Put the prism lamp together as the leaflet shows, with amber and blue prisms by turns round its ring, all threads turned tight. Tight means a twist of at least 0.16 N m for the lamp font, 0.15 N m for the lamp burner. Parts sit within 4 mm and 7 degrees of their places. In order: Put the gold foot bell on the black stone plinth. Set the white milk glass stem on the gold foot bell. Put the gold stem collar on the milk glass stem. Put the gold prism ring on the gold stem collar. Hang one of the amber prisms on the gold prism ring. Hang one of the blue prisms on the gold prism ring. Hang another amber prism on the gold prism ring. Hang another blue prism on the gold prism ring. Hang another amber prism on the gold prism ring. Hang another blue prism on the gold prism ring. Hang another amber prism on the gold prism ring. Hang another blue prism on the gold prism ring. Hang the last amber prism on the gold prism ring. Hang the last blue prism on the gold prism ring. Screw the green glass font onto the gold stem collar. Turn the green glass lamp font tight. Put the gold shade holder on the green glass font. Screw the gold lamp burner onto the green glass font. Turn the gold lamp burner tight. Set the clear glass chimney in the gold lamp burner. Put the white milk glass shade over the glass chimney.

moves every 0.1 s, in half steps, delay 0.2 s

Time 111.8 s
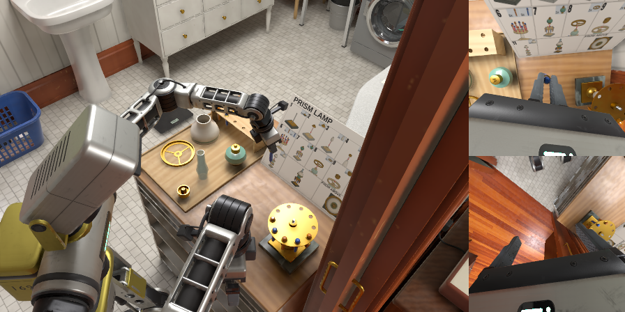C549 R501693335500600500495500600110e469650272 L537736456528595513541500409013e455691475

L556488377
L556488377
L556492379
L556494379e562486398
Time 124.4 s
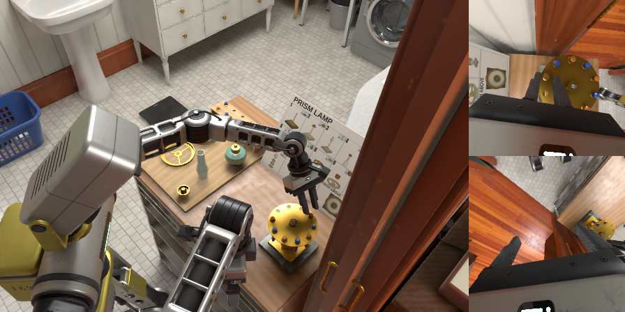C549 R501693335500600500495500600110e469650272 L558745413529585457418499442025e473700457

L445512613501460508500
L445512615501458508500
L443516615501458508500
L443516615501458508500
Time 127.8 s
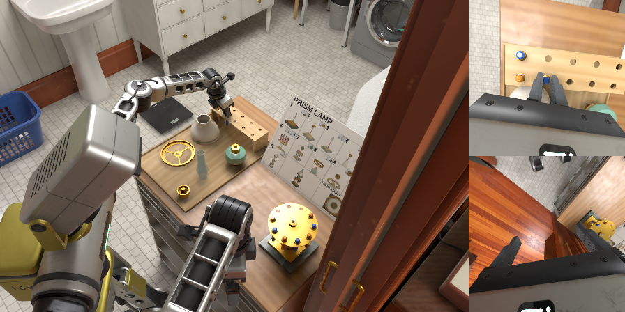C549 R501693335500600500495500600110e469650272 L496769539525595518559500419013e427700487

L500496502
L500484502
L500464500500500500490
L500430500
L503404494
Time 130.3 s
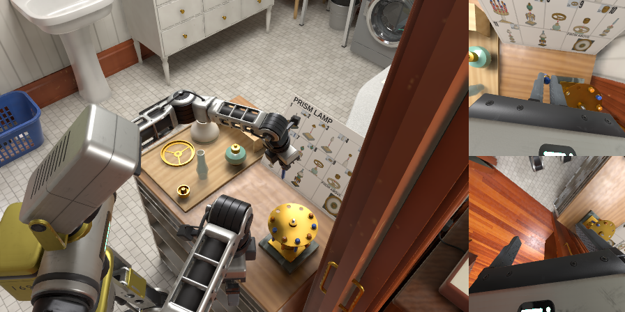C549 R501693335500600500495500600110e469650272 L547733433525595518559500419013e472692459

L536508427
L521510457
L510508483
hold
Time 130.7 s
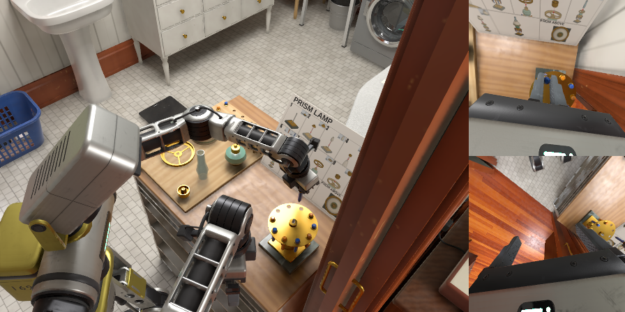C549 R501693335500600500495500600110e469650272 L555734416525595518559500419013e480692444

hold
L498500500
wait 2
L500500500
hold
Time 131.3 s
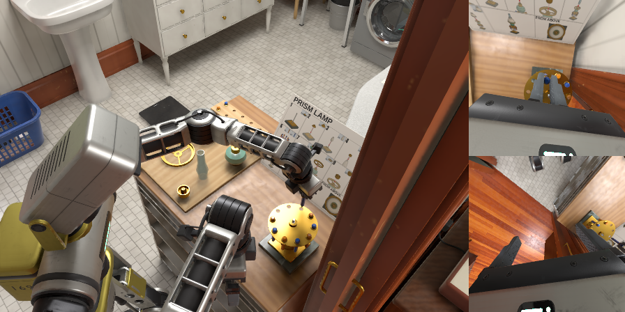C549 R501693335500600500495500600110e469650272 L555735416525595518559500419013e481692444

hold
L500508500
L498520500
L498538500
L500554500
L500562500
L500558500
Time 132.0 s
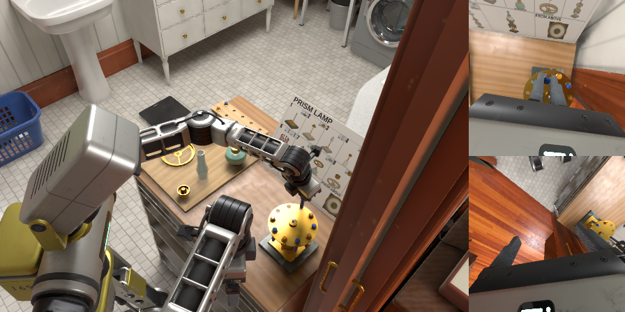C549 R501693335500600500495500600110e469650272 L555740416525595518559500419013e480696444

L500542500
L500526500
L500512500
L500508500500500500512
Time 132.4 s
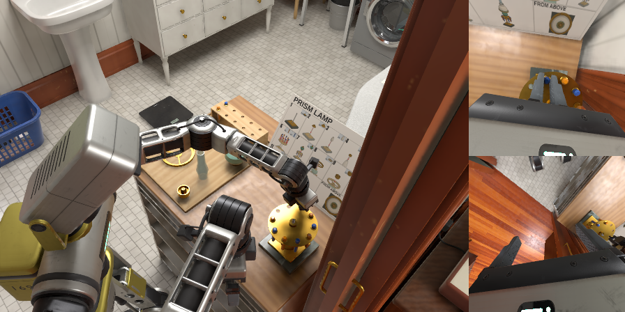C549 R501693335500600500495500600110e469650272 L555751416525595518559500419013e480700445

hold
hold
hold
L500496500
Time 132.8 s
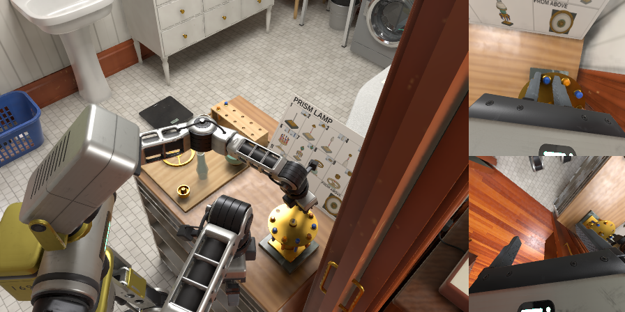C549 R501693335500600500495500600110e469650272 L555752416525595518559500419025e480701445

L500484500
L497470506
L482466534500498500500
L464470569500496500500
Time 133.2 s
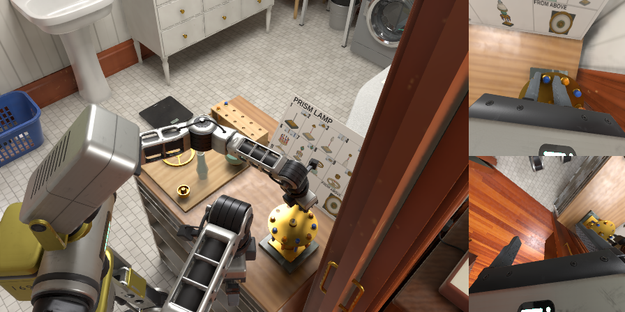C549 R501693335500600500495500600110e469650272 L555749416525595518559500419025e480699445

L451486596500496500500
L444502609500496502503
L441512614500494502500e427500583
L441514616500494500500e421498578
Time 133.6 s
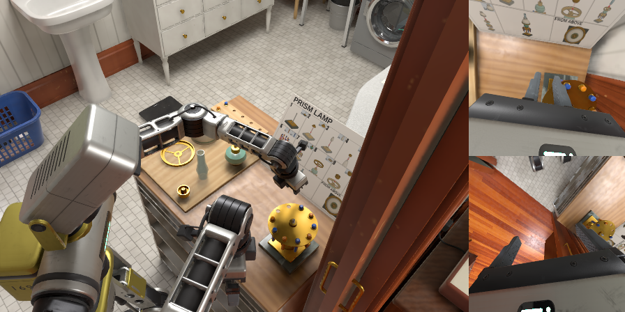C549 R501693335500600500495500600110e469650272 L544746437524595519562500421028e470698461

L441514616500494500500
L439516614500494502500
L441516612
L441518614500496500500
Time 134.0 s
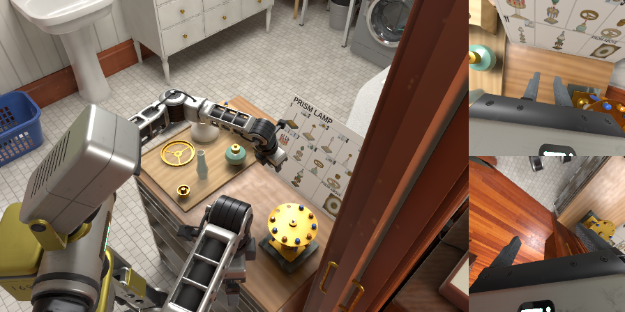C549 R501693335500600500495500600110e469650272 L533749459524595520565500424028e453698476

L441518614500494500500
L441518614500494500500
L443518614500494500500
L441520614500494500500
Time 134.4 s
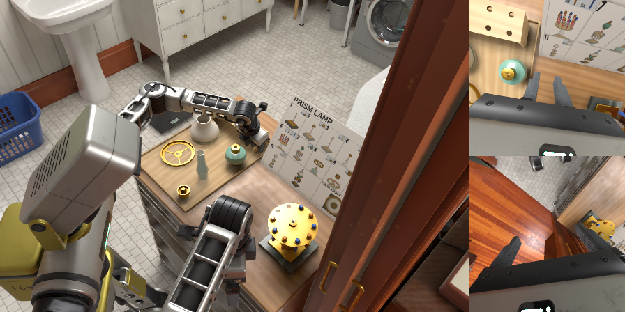C549 R501693335500600500495500600110e469650271 L519753486523595521568500426028e437698484

L441518614500494500500
L441518614500494500500
L441518614
L441518614500496500500
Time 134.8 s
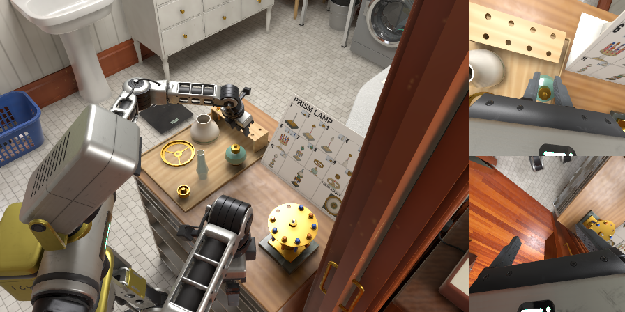C549 R501693335500600500495500600110e469650271 L508757508522595521570500429028e425698487

L441518614500494500500
L443516614502494500500
L444514607502494502500
L451512596
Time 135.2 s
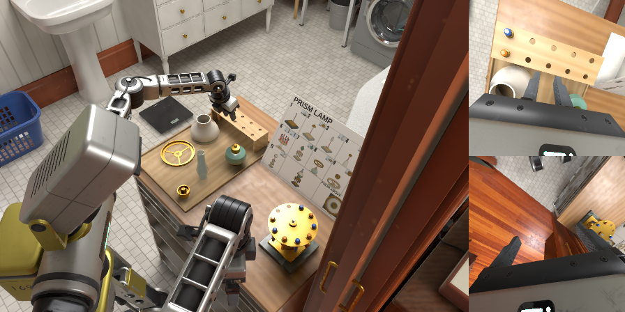C549 R501693335500600500495500600110e469650272 L495761535521595522573500432028e421698488

L464508571500496500500
L477504545
L488502522
hold
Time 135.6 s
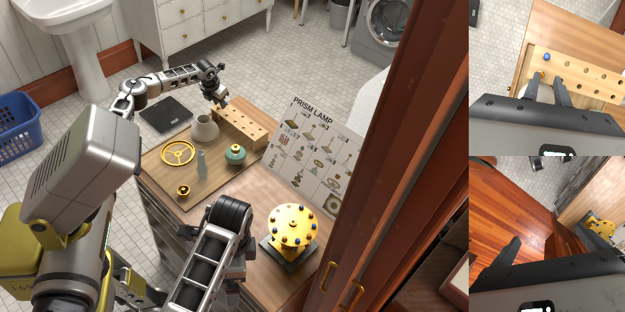C549 R501693335500600500495500600110e469650272 L488762548521595523575500434028e424699487

hold
hold
hold
L500508500
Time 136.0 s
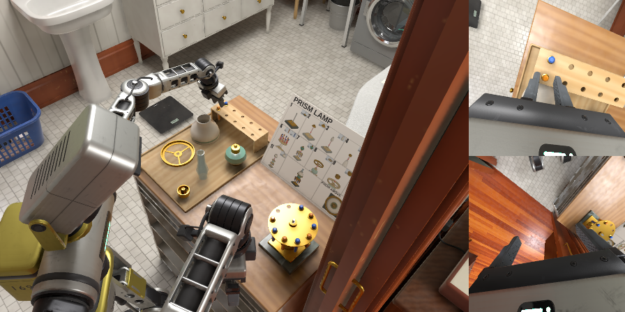C549 R501693335500600500495500600110e469650272 L488763549521595523575500434028e425700487

L500518500
L500526498
L500526500
L500520500
L500510500500500500481
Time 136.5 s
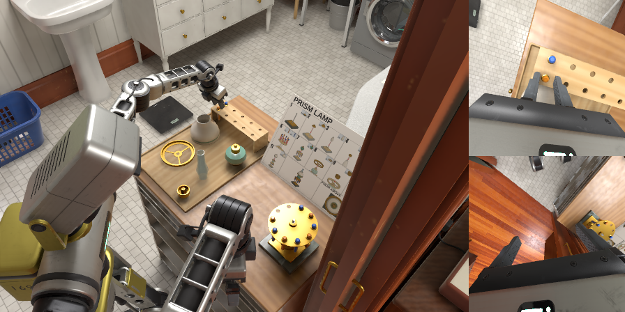C549 R501693335500600500495500600110e469650272 L488767548521595523575500434028e426701487

hold
hold
hold
L500498500
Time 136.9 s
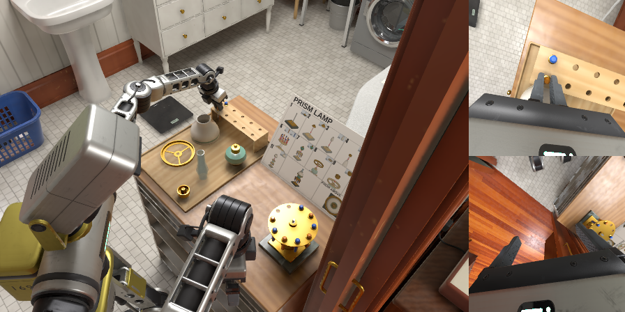C549 R501693335500600500495500600110e469650272 L488769549521595523575500434013e426701487

L500484500500500500490
L500462500
L500426500
L503400492
L521410455500506500500
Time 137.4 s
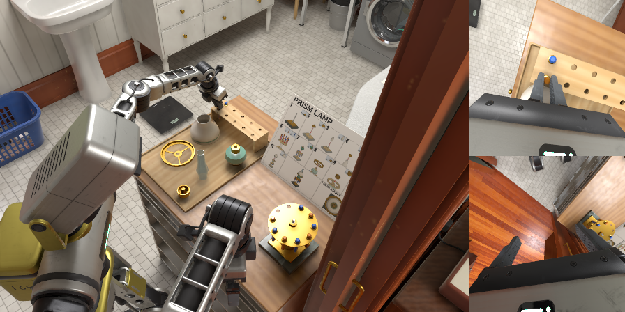C549 R501693335500600500495500600110e469650272 L488760549520595523575500434013e424699487

L540436415500512500500
L551458389500516500500
L554472381498518500500
L556478377498518500500
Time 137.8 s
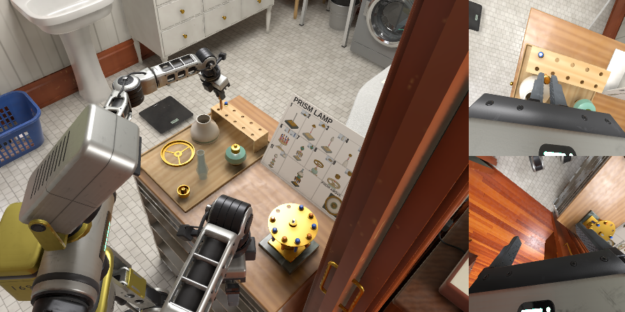C549 R501693335500600500495500600110e469650272 L494745534522595522570501428013e418696488

L558482374498516500500
Re500500502 L560484374498516500500e528496497
L558486376498518500500
L558484376500518500500
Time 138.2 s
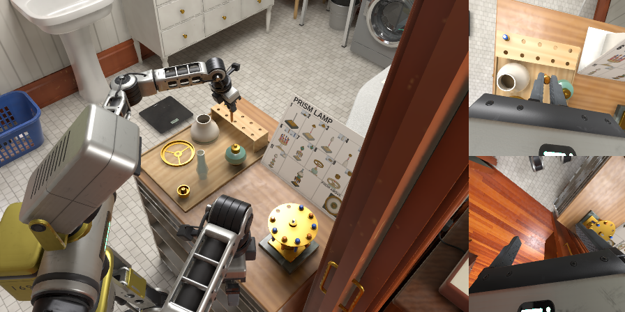C549 R501693335500600500495500600110e469650272 L504741511524595520562500422013e421695488

L554488377500518500500
L556488377498518500500
L556488377498516500500
L556488377500516500500
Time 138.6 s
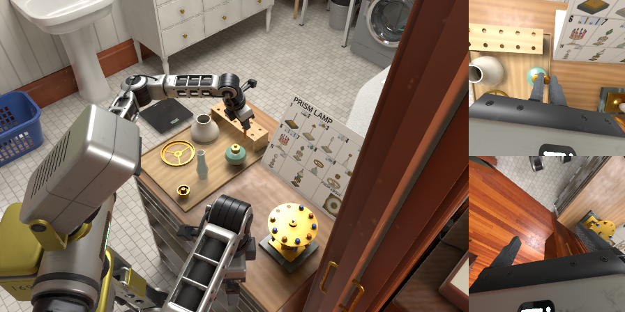C549 R501693335500600500495500600110e469650272 L516738485527595516551500414013e432695485

L556488379500518500500
L556488377498518500500e582492462
Re500496498 L556490377498518500500e581488454
L556492377500518500500
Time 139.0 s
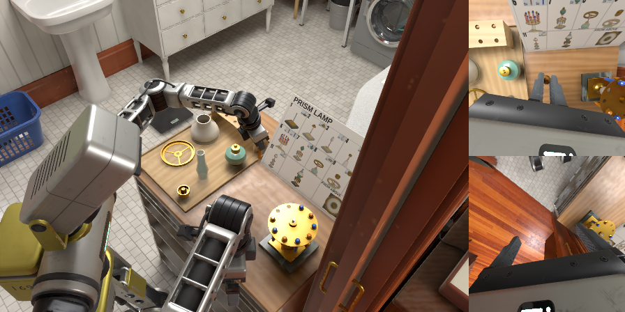C549 R501693335500600500495500600110e469649272 L528735458528595513540500408013e449695479

L556494379500516500500
L555494383500516498500
L548498394500514498500
L535504421500510498500
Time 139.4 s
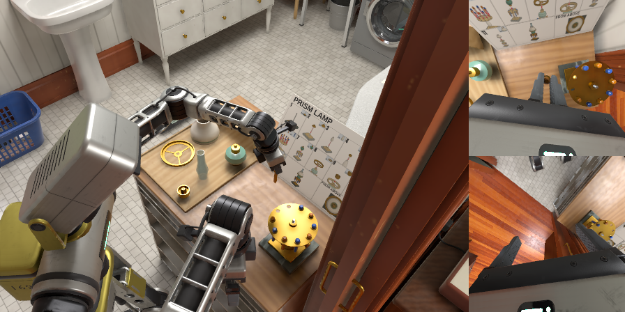C549 R501693335500600500495500600110e469649271 L541734429529595508527500404013e466693465

L523506453500508498500
L510504479
hold
L500500500
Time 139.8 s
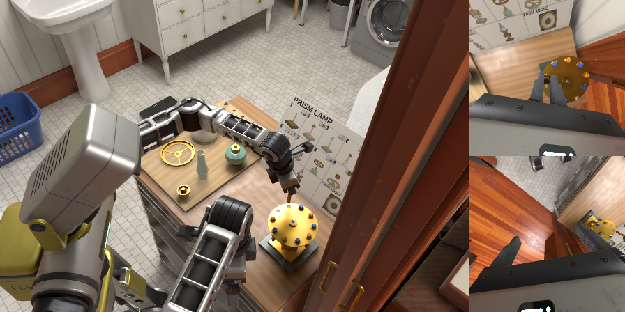C549 R501693335500600500495500600110e469649271 L546734417530595507521500402013e473694457

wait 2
L498508502
L498520502
L498538502
L500554500
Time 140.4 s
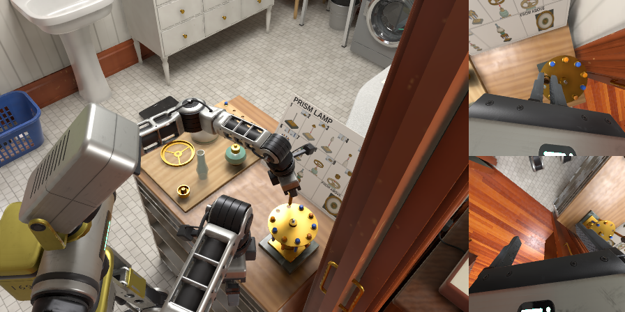C549 R501693335500600500495500600110e469649271 L546736417531595507521500402013e473695458

L500562500
L500558500
L500542500
L500526500
